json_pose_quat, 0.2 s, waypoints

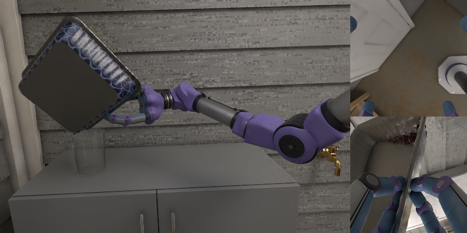R 809 -162 239, 47 88 -10, -80 37 -47, 13, tips 0 -18 179, 14 1 179, 1 15 179, -15 -1 179. L 350 371 440, 38 14 -91, 57 -82 11, 195, tips 0 110 179, 110 0 179, 0 -110 179, -110 0 179. Camera 162 272 385, 63 -74 -22, -77 -64 -3
{"right": {"position": [0.809, -0.162, 0.239], "rotation": [0.640, -0.525, 0.526, 0.196], "gripper": 0.013, "thumb": [0.000, -0.018, 0.179], "index": [0.014, 0.001, 0.179], "middle": [0.001, 0.015, 0.179], "ring": [-0.015, -0.001, 0.179]}, "left": {"position": [0.350, 0.371, 0.440], "rotation": [0.008, -0.930, -0.302, -0.209], "gripper": 0.195, "thumb": [0.000, 0.110, 0.179], "index": [0.110, 0.000, 0.179], "middle": [0.000, -0.110, 0.179], "ring": [-0.110, 0.000, 0.179]}}

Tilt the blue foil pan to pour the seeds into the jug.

{"right": {"position": [0.812, -0.164, 0.245], "rotation": [0.643, -0.501, 0.536, 0.218], "gripper": 0.010, "thumb": [0.000, -0.016, 0.178], "index": [0.012, 0.000, 0.178], "middle": [0.000, 0.013, 0.178], "ring": [-0.012, 0.000, 0.179]}}
